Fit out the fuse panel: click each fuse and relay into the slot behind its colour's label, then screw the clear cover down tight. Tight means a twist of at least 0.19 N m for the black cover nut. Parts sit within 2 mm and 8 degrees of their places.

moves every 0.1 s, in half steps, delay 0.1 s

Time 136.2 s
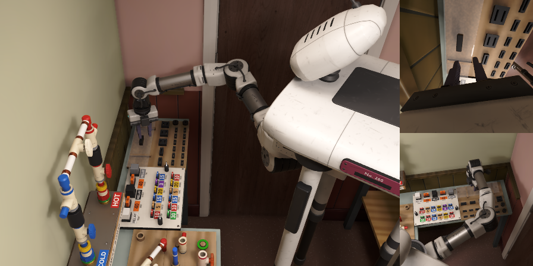C541 R448771554500600499596501529030e537693548

R483526522502546501500
R492514509502528501500
hold
hold
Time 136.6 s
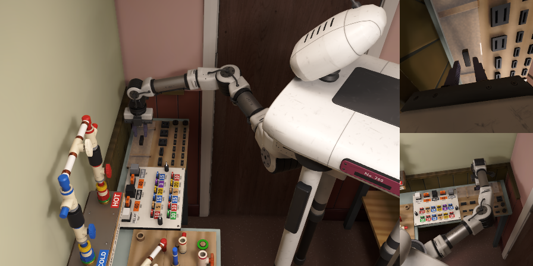C541 R444777559499600499600501498030e532697546

hold
R503520499500500500500
R503538499500500500491
R501542498
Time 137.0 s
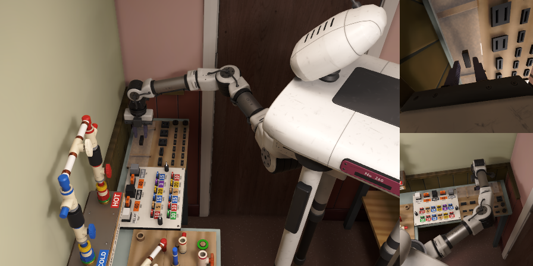C541 R444779559499600500600501497030e532698546

R498528499
R500514500
hold
hold
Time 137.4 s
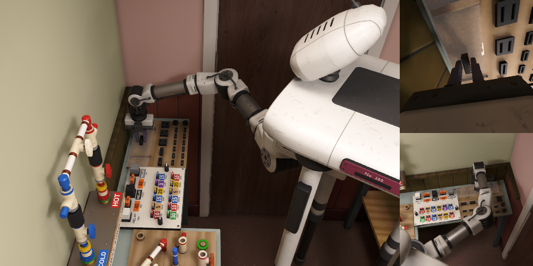C541 R444784559499600500600501497021e531701546

R500500500500500500479
hold
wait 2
R500498500
R500488500
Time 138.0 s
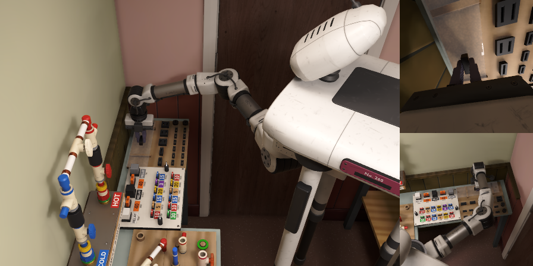C541 R444784559499600500600501497014e531701546

R501474498
R502450492
R508432482
R516424461
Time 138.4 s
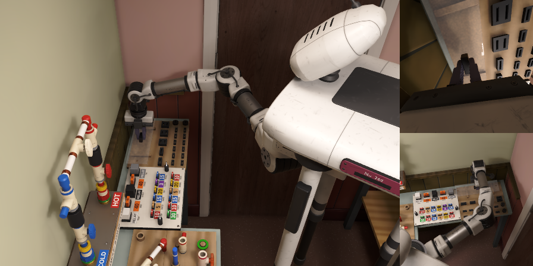C541 R444777558499600500600501497014e532698546

R525432440e534456505
R531446421
R536460408498500499500
R540474401
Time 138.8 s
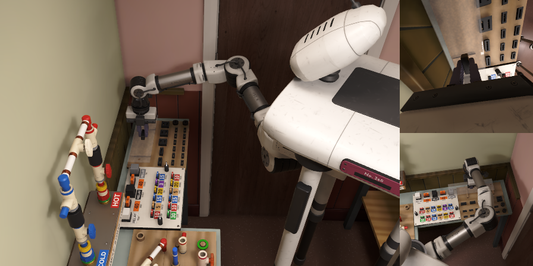C541 R450765545499600500600501497014e538689547

R541484399
R539494398
R540500396
R540506396
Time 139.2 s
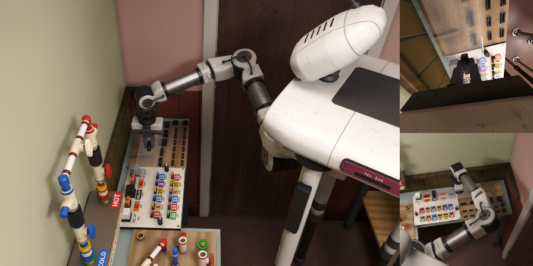C541 R458762525499600500600501497014e544682547

R541510399
R539514398
R538518400
R535524410
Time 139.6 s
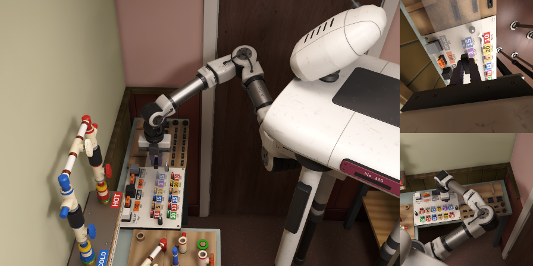C541 R466764504499600500600501497014e543678546

R531526425
R522524448498498499500
R514520471
R504512489
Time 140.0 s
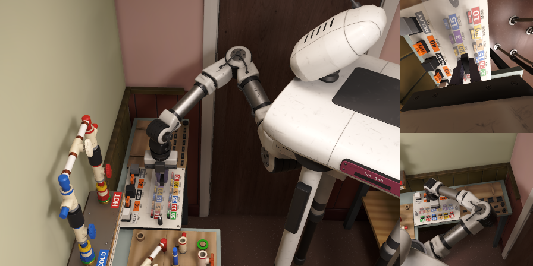C541 R472769490499600500600501498014e538678544

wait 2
R500498500
hold
R498504499500502500500
R498512499
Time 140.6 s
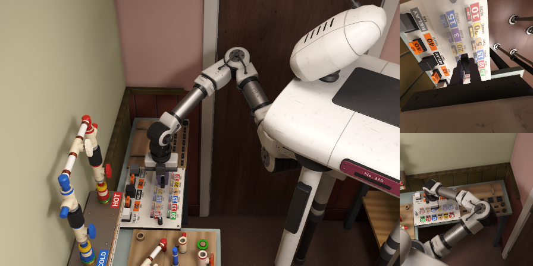C541 R472770489499600499600501498014e537678544

R498516499
R500518500
R500520500
R500522500
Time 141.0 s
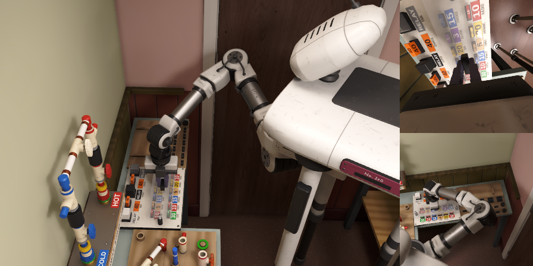C541 R472774489499600499600501497014e536680544

R500520500
R500514500
R500508500
hold
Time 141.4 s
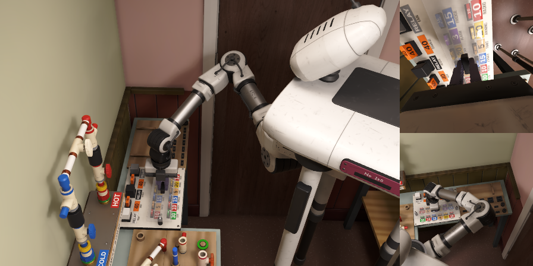C541 R472778489499600500600501497014e534682544

hold
R500502500498500499510
hold
hold
hold
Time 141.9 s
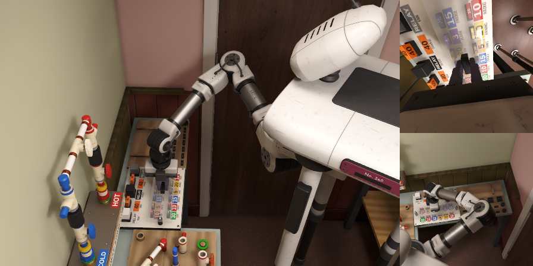C541 R472778489500600500600500498023e534682544

R500498500
R500488500
R501476503
R504468514500494500500
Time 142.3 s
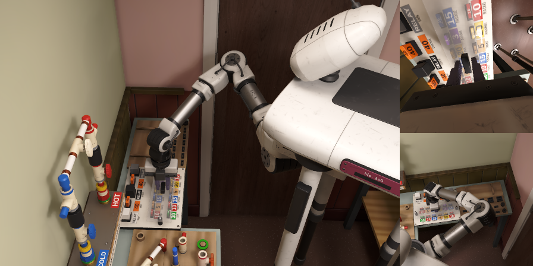C541 R472776489500600499600500497024e535682544

R506466531500486500512
R511474561500464500500
R514484589500442500500
R518496602500428500500
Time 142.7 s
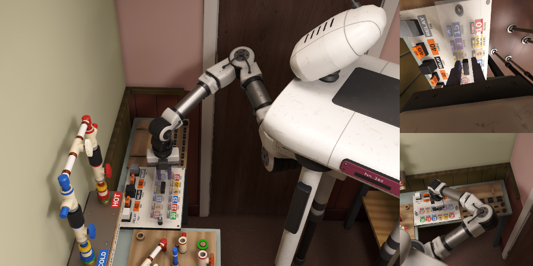C541 R473770498500600499599500515024e541679545

R518500607500420500500
R518502609500414500500
R518504609500410500500
R518508609500406500500
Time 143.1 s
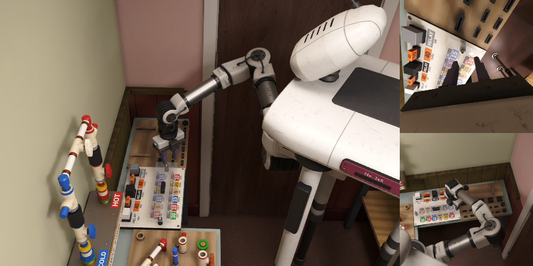C541 R477770520500600499575501566036e556682550

R517508611500404500500
R518510609500402500500
R518510609502402501500
R517512608502400501500
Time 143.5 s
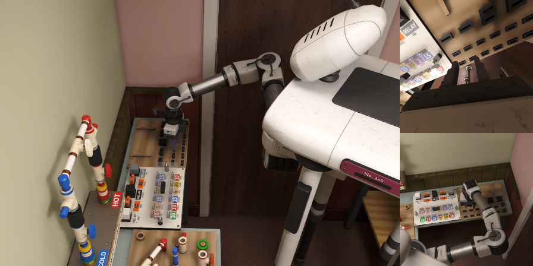C541 R481772543501600499516501599036e567688552

R517512608502400501500
R518514609500402500500
R517514611500404500500
R516516610500406500500
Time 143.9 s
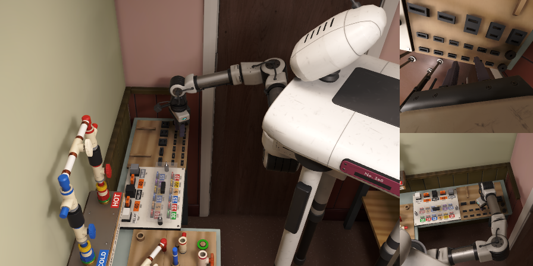C541 R485775566500600500450501586036e572694553

R516518606502408501500
R515522598502412501500
R515522587502418501500
R509520561500424500500
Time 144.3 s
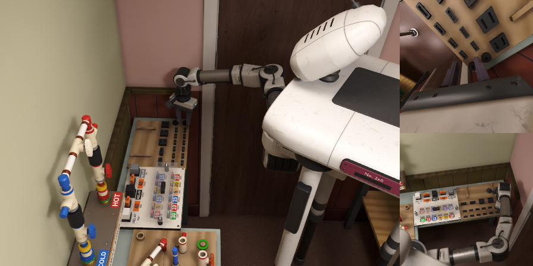C541 R488779587500600500408500540036e571700554

R505516535500434500500
R501510514500458500500
hold
hold
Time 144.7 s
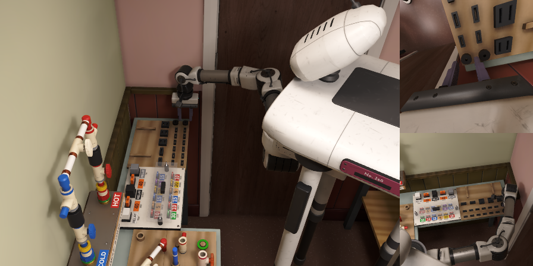C541 R489782594500600499400500502036e569705554

R500498500502500501500
hold
hold
R500516500
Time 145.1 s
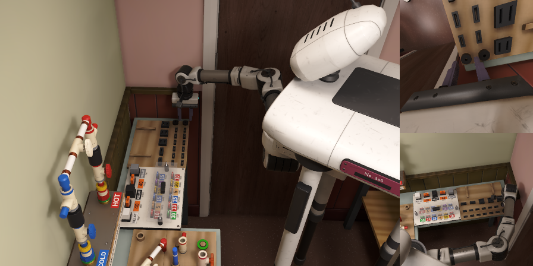C541 R489782594499600500400499502036e569704554

R500530500500500500497
R500532500
R500522500
R500512500
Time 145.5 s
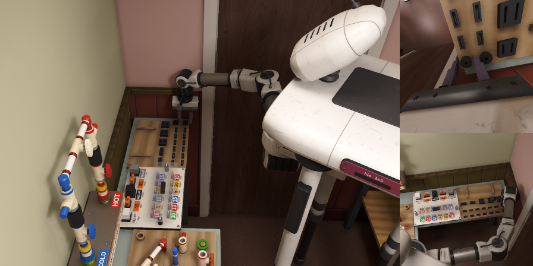C541 R489787594499600500400499502033e569707554

R500504500500500500467
hold
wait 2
R500498500
R500488500
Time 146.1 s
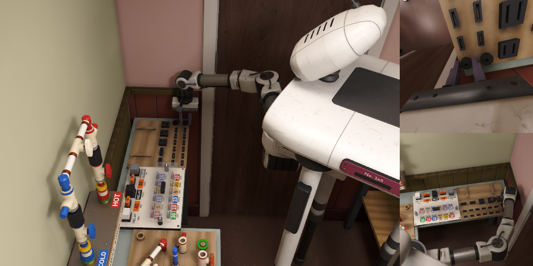C541 R489788594499600500400499502026e568708554

R500476496500498500500
R494470474500488500500
R488468447498476499500
R483468421498462499500
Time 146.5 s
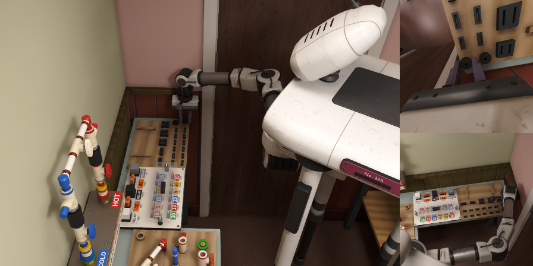C541 R489784592499600500400499499026e569705554

R478468405500450500500
R477472395500440500500
R476474392498436499500
R476478392498432499500
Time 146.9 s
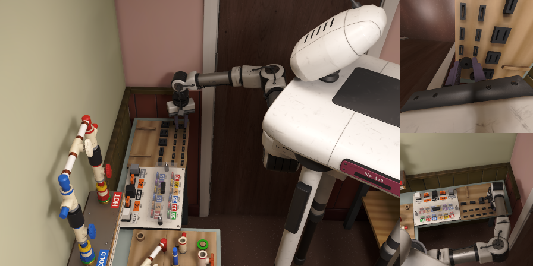C541 R485777574499600501406500466026e572700553

R473478393500430500500
R474480391500430500500
R474482391498430499500
R475484394498430499500
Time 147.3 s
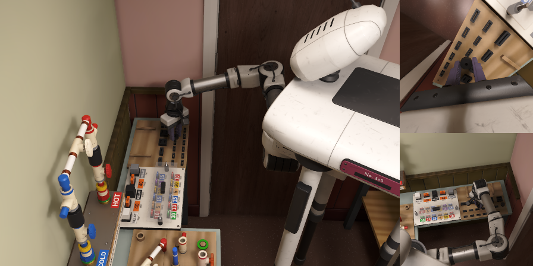C541 R480772551499600501434500425026e569696553

R475488394498432499500
R478492400500436500500
R479496412499438502500
R484504438499444502500
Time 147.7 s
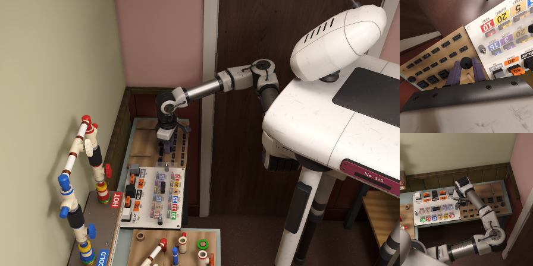C541 R475770529500600500477500403026e561695553

R491510463498452499500
R497508485498470499500
hold
R500500500
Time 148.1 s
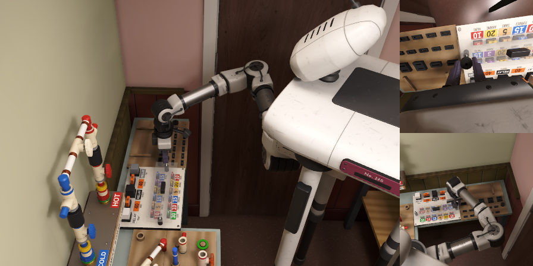C541 R472771520500600500510500401026e556696552

hold
R500502500500500500500
R502506501500492500500
R502512501500484500500
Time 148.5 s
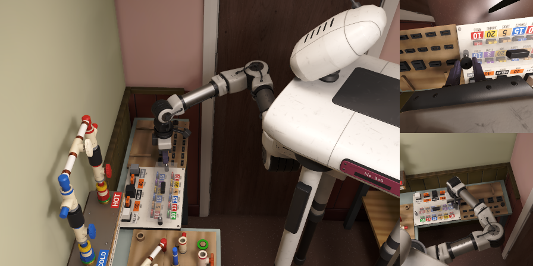C541 R472771520499600499511499401026e556696552

R502518501500482500500
R500520500500484500500
R500522500
R500520500
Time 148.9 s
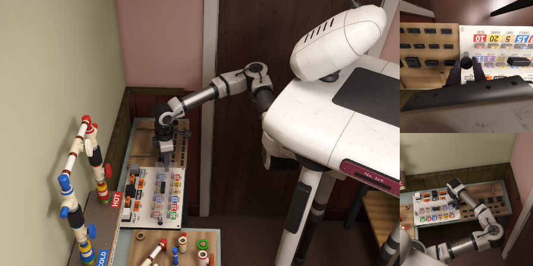C541 R473775520500600499523499403026e556698553

R502512501
R500506500
R500506500500500500500
hold
R500506500500508500500
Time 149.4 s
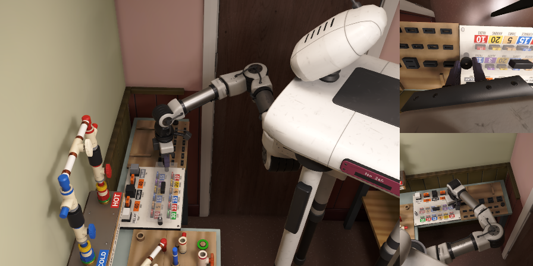C541 R473776520499600500523500403026e556699553

R500506500500546500500e502508501
R500506500500586500500
R500506500500610500500
R500506500500618500500
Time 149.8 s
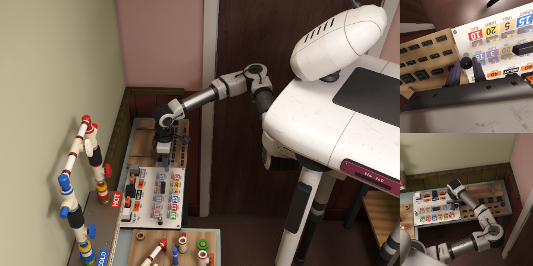C541 R473776520499600500484500401026e556700553

R500506500500620500500
R500506500500620500500
R500506500500618500500e502506501
R500506500500618500500
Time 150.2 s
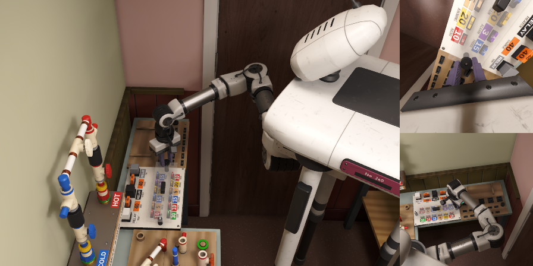C541 R473776520499600500416499446026e556699553

R500506500498618499500
R500506500498620499500
R500506500500620500500
R500506500498620499500
